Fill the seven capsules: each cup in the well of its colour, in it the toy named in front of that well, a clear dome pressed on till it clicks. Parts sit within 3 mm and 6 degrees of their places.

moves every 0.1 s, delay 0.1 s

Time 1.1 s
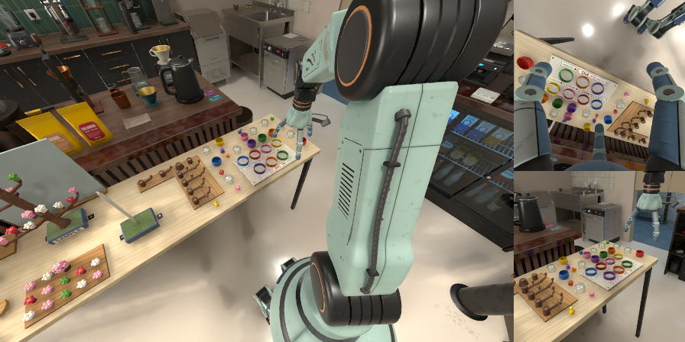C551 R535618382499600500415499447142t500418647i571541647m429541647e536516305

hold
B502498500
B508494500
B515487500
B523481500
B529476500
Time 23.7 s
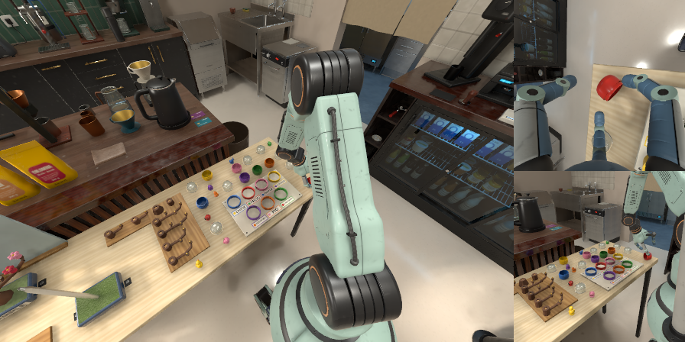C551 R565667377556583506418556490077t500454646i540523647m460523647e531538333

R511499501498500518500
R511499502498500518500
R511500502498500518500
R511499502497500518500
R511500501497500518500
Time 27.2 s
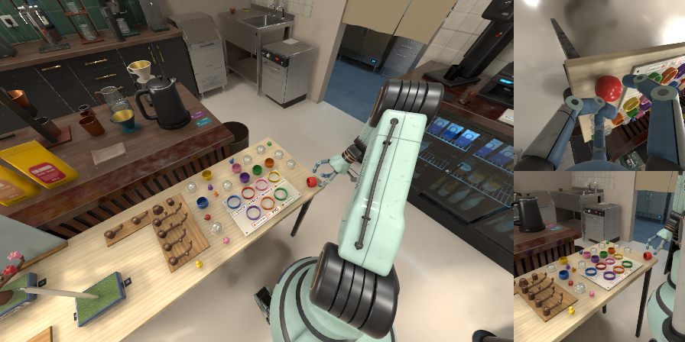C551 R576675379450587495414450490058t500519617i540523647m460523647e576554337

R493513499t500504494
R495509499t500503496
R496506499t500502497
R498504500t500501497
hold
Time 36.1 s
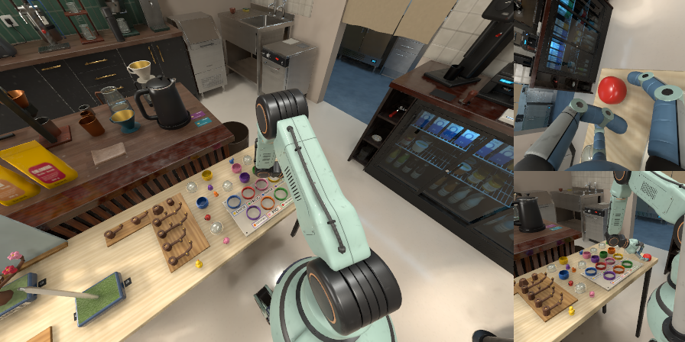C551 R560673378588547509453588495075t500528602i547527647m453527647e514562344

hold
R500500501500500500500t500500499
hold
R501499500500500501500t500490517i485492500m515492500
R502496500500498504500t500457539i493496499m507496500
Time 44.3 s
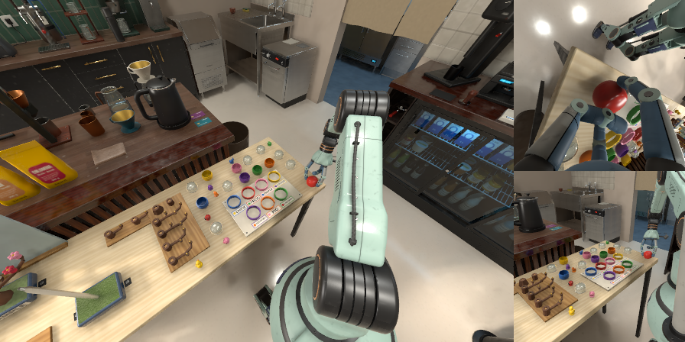C551 R570678381482589459423461449053t500529602i533520652m468518652e562563347

R498499500497502488500
R498498500498502488500
R498498500498502486500
R499498500499503485500
R498498501499502486500
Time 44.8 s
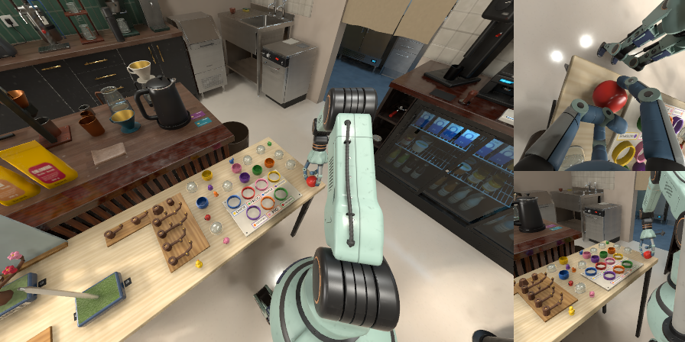C551 R570678381503589455414479454053t500529602i533520652m468518652e554562348

R498498500500502487500
R498499500500502488500
R498499500501501488500
R498499500501501487500
R498498500502501488500
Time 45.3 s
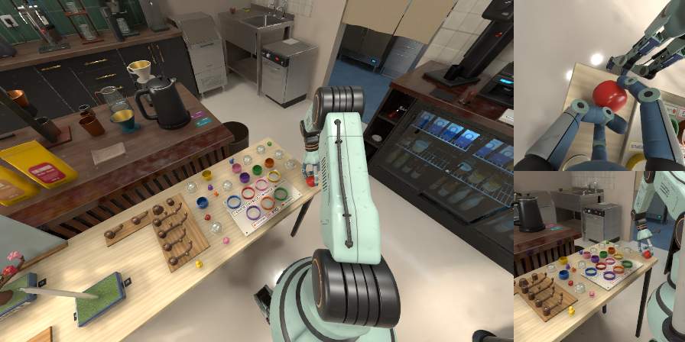C551 R570677381522587455410501457053t500529602i533520652m468518652e547562348

R499499499502501489500
R498499499503501488500
R498499499503501487500
R497498500504501487500
R497498499505501487500
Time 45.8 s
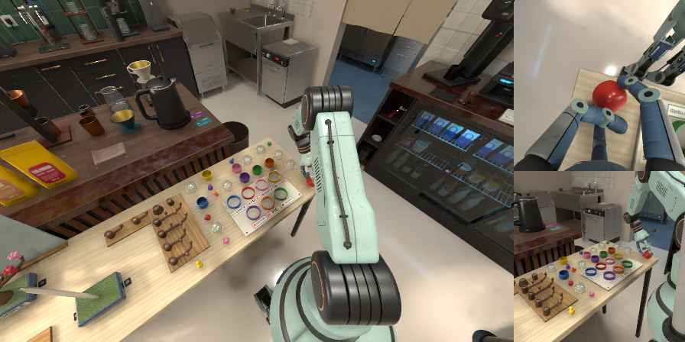C551 R569676381541581458412524460053t500529602i533520652m468518652e541561348

R497498499505500487500
R497499499505499488500
R497499499506499489500
R497499499507499489500
R497499499507499489500
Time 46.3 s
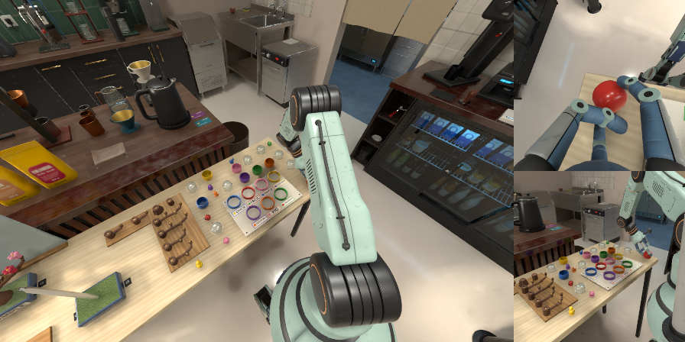C551 R568675380559574467420547464053t500529602i533520652m468518652e533561347

R497499498507499490500
R498499498507499490500
R498500498508498490500
R498500498508498491500
R497499498508498492500
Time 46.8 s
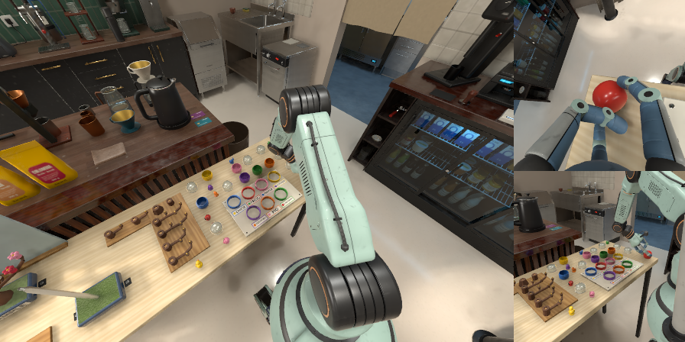C551 R568674380573565478432567470053t500529602i533520652m468518652e527561347

R497499498509497492500
R498500497511496492500
R498500497512496493500
R498500497511496494500
R498500497510496495500
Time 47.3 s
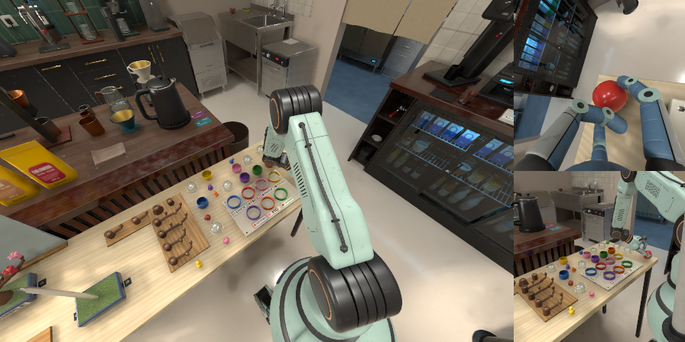C551 R567674379583556495444581481053t500529602i533520652m468518652e522560345

R499500497510497496500
R499500497511497497500
R499501497511496498500
R499504498
R500506499502499500500
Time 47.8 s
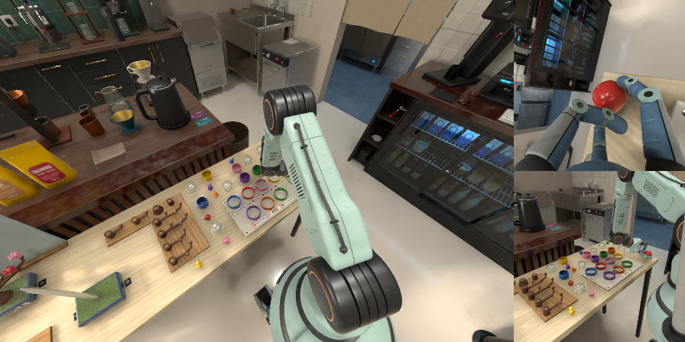C551 R566674378586550511450586493053t500529602i533520652m468518652e518560344

R500506500
hold
R500501500
hold
hold
Ri507504500m493504500
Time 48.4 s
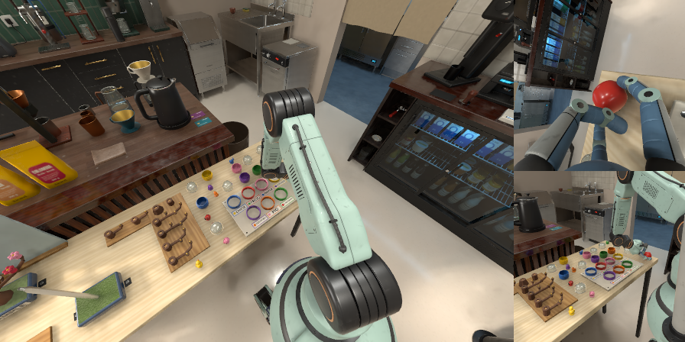C551 R566676378586550511450587494053t500529602i533520652m468518652e517562345

Ri508504500
Ri508504500m492504500
Ri503501499m496502499
Ri503502499m497502499
Ri503502499m497502499
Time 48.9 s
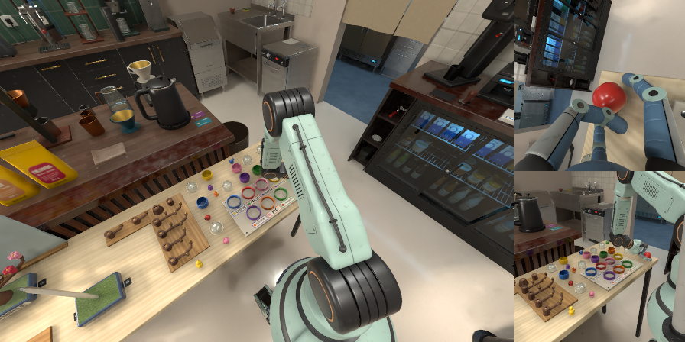C551 R566676378586550511450586494064t500529602i541523652m461522652e517562345

Ri503502499m497502499
Ri503502498m497502498
Ri503502498m497502498
hold
Ri503501499m497502499
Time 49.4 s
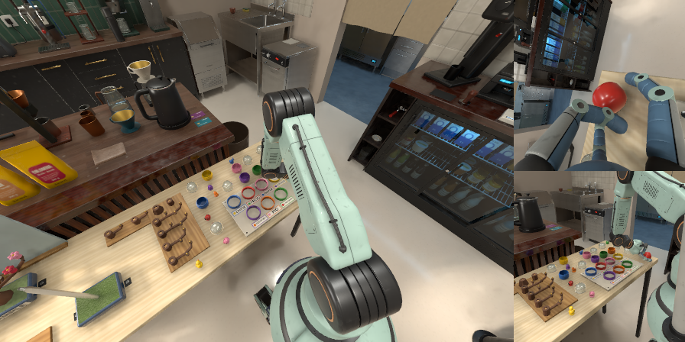C551 R566676378586550511450586494071t500529602i545526650m457525649e517562345

Ri503501498m497501498
Ri503501498m497501498
R499499500i502502498m497501498
R497497500i500500499m499501499
R492494499
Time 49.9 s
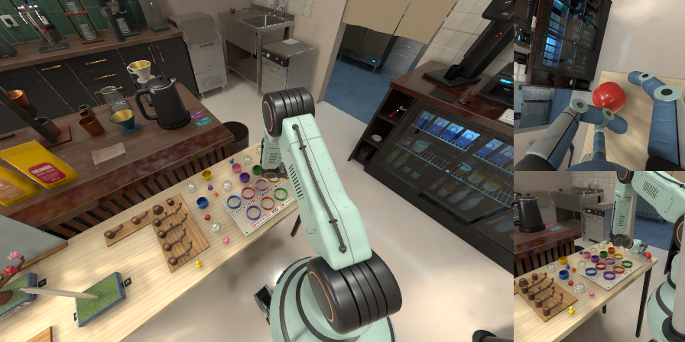C551 R566675378586550511450586494076t500529602i548528647m453527647e517561345

R487490498
R481487497
R478486497
R485491498
hold
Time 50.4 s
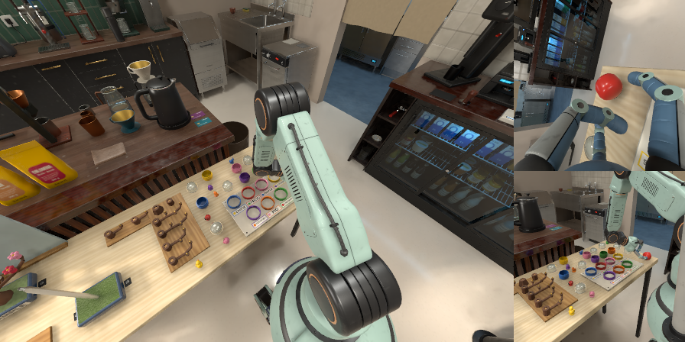C551 R557669377586550511450586493076t500529602i548527647m453527647e513557341

hold
hold
R502496500500500504500t500489516i485492500m514492500
R504492501499500508500t500457539i493496500m506496500
R507493501498500513500t500432541
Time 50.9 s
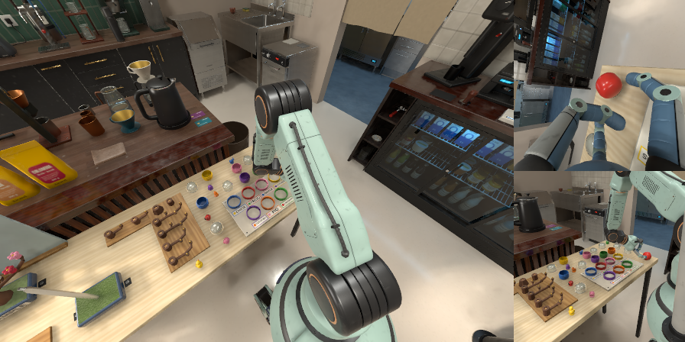C551 R558668377584554511447584493063t500523612i541524647m459524647e513555340

R509496501497500516500
R510497501497500518500t500462508
R510498501497500518500
R510498501498500518500t500493500
R510499501498500518500
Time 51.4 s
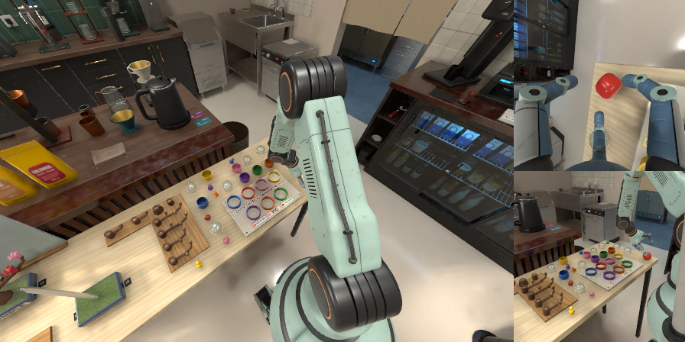C551 R562667377564577508424564490076t500455647i540523647m460523647e525542335

R511499502497500518500
R511498502497500518500
R511498501497500518500
R511499501497499518500
R512500502497499518500
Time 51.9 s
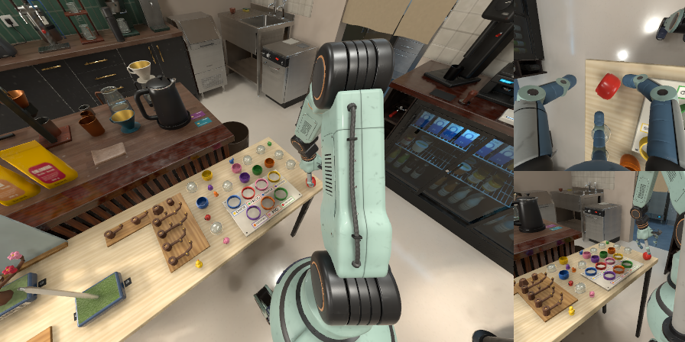C551 R567667378535594504407535487077t500454647i541523647m460523647e538535330

R512500502498500518500
R511500501498500518500
R511501501497500518500
R510502501497499518500
R510502502497499518500
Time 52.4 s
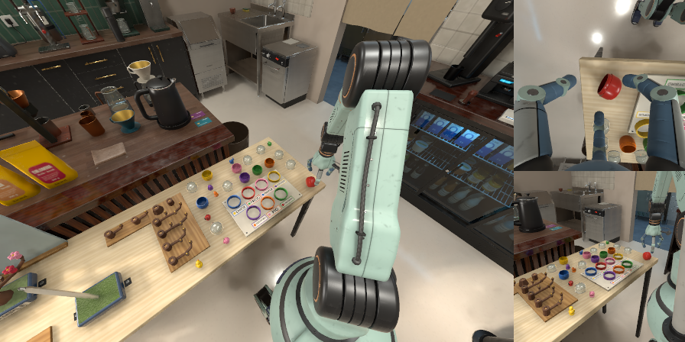C551 R572667379502600500401502486077t500454647i541523647m459523647e551535330

R510502502497500518500
R510503501497500518500
R509505501497499518500
R508506501497499518500
R507508501497500518500
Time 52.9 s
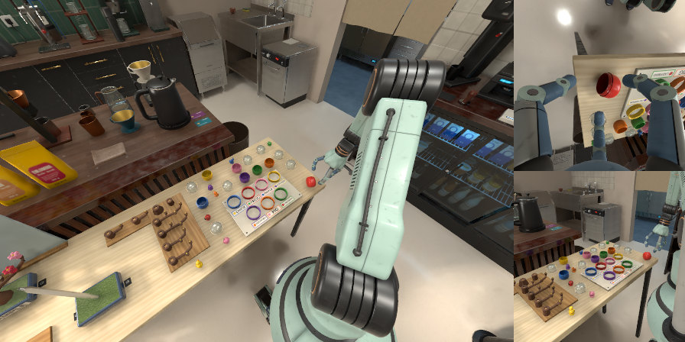C551 R576669380469595495406468486077t500454647i541523647m459523647e566542333

R505508500498500517500
R503505500499500511500
hold
hold
hold
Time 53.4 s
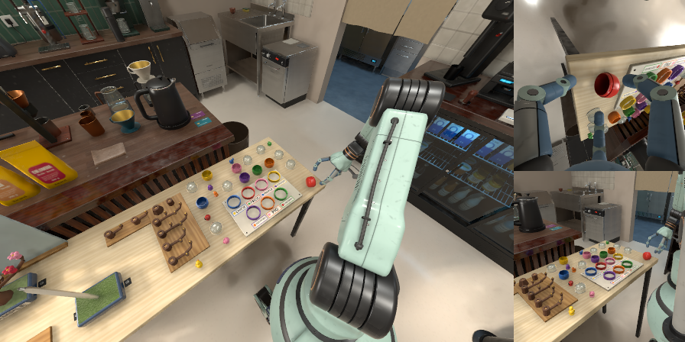C551 R577671380450586493415450487077t500454647i541523647m459523647e576552336

Rt500510500
Rt500508503
Rt500513501
Rt500521494
Rt500524492
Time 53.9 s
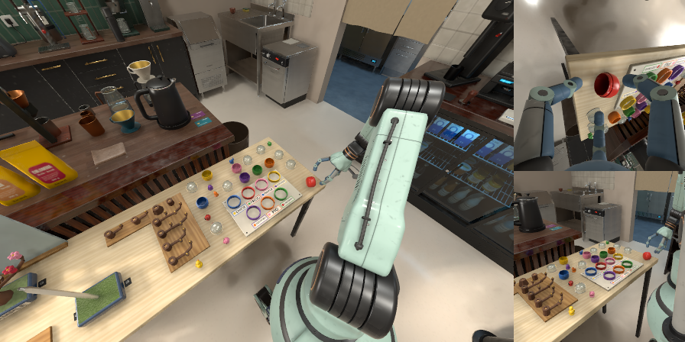C551 R577671380450587493414450487069t500465648i541523647m459523647e576552336

Rt500523490
Rt500520489
Rt500517489
Rt500515490
Rt500513492
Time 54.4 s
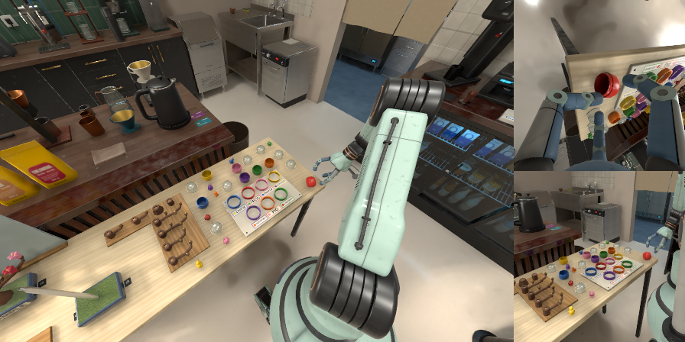C551 R577671380451587493414450487046t500500632i541523647m459523647e576552336

Rt500512493
Rt500511493
R499502500t500507492
R495510499t500507493
R490517498t500507493
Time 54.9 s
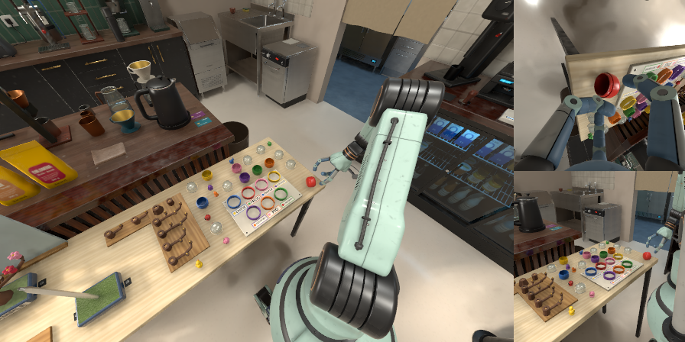C551 R576673380451587493414450487058t500517619i541523647m459523647e576553337

R489519498t500507493
R490517499t500506493
R492513499t500504495
R494510499t500502496
R496506499t500501497
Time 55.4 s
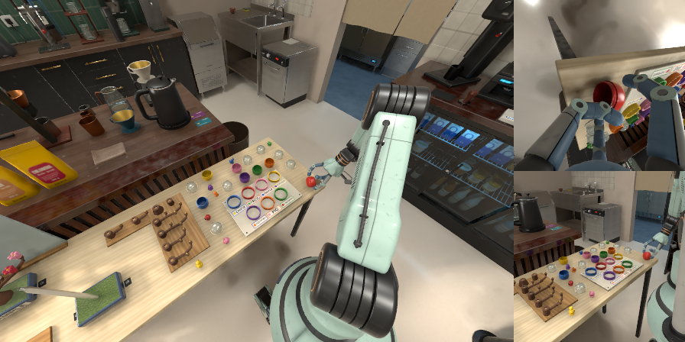C551 R572680379451587493414450487063t500526611i541523647m459523647e574557339

R498503500
R499502500t500501498
R500501500t500501497
hold
Rt500501498
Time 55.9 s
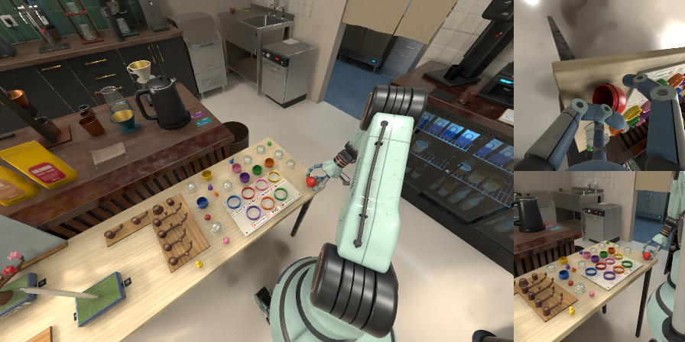C551 R571682379451587493414450487064t500527606i541523647m459523647e574558340

Rt500501497i493496499m506497500
Ri497498501m503499501
Rt500500497i497498501m503499501
Rt500500499i497498501m503498501
Ri497498501m503498501
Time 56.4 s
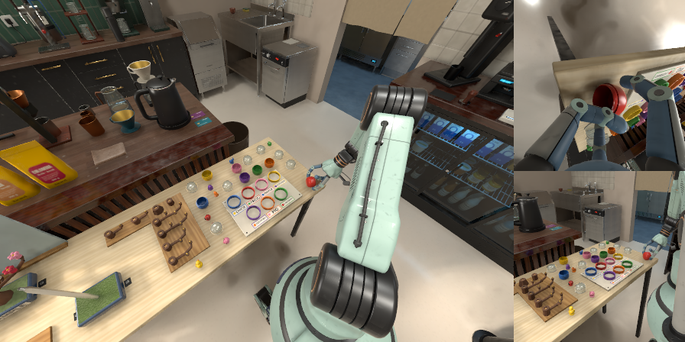C551 R571682379451587493414450487060t500528602i537521648m463522648e574558340

Ri497498501m503498501
Ri497498501m503498501
Rm503498501
Ri497498501m503498501
Rt500500499i497499501
Rm503499501
Rt500500501i496499501m504499501
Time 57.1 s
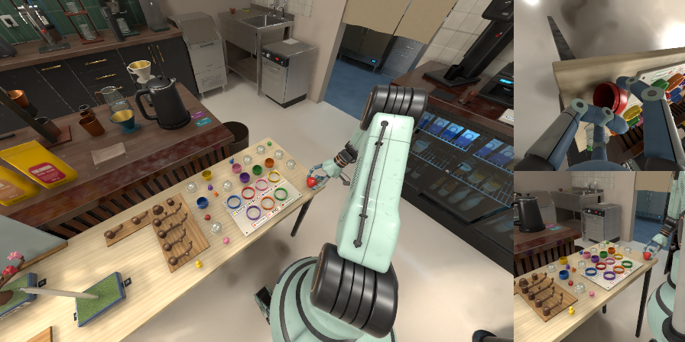C551 R571682379451587493414450487053t500528602i533518650m467519650e574558340

Rt500500501i496500501
R500500500m504500501
R500496500i496500501
R499493500499500499500t500500499m504500501
R499493501496499495500
R499496501492498492500
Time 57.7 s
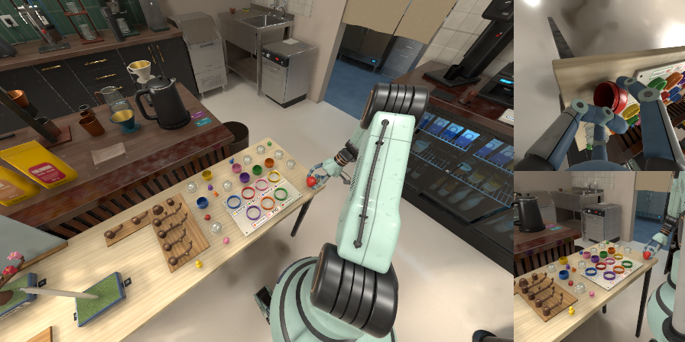C551 R571680379452587491414451487053t500528602i532519652m467519652e574556340

R500498502491498490500
R499498502492499490500
R499498502493499489500
R499498501493498489500
R499497501493498488500
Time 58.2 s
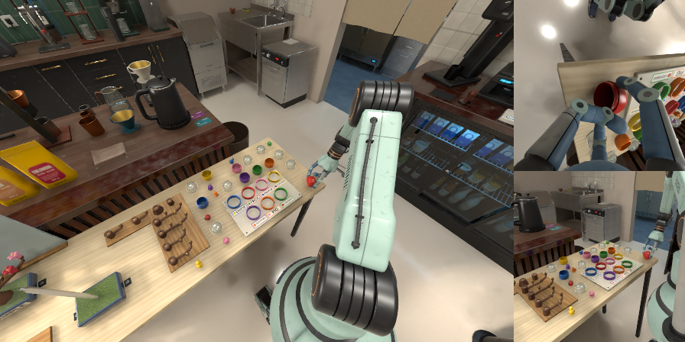C551 R571679379469592477406466491053t500528602i532519652m467519652e567556342

R498497502494499486500
R498498502495499486500
R498498501495499487500
R498498501496499487500
R497498501497499488500
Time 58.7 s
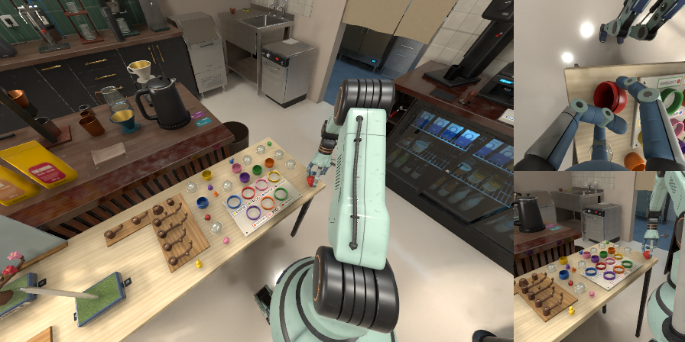C551 R571677380492594466401489492053t500528602i532519652m467519652e558556344

R497499501497499489500
R498499500498499489500
R498498500498499488500
R498498501499499487500
R497499501499499487500
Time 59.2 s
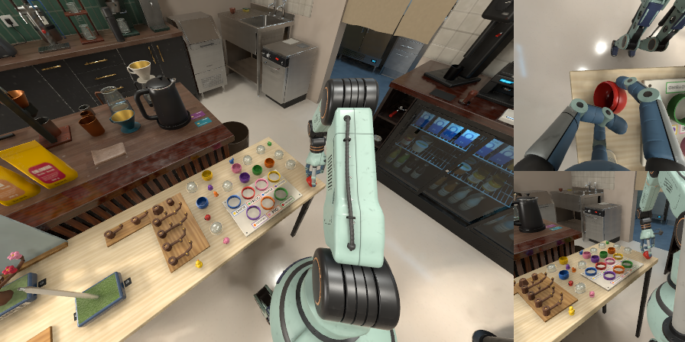C551 R570676380514591462401511490053t500528602i532519652m467519652e550556345

R496499500500499487500
R497498500501498487500
R497498500501498487500
R497499500501498486500
R497499500502497486500
